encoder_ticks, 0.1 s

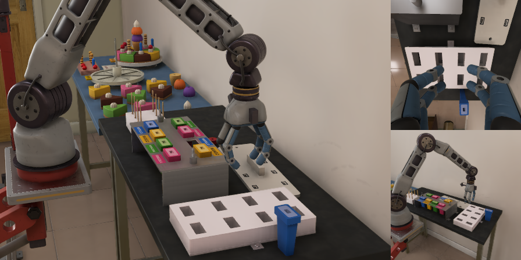R joints 38 27 101 0 52 -40, 714 -337 156, 0 0 -100, 100 3 0, 43, tips 18 -30 147, 18 30 147, -18 29 147, -18 -29 147. Torso joints 413. Camera 222 -1509 698, 28 89 -35, 95 -31 -1
2479,2355,3197,2050,2639,1594,43,18,-30,147,18,30,147,-18,29,147,-18,-29,147,413

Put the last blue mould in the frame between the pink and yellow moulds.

2520,2413,3097,2046,2679,1553,44,18,-30,147,18,30,147,-18,30,147,-18,-30,147,413
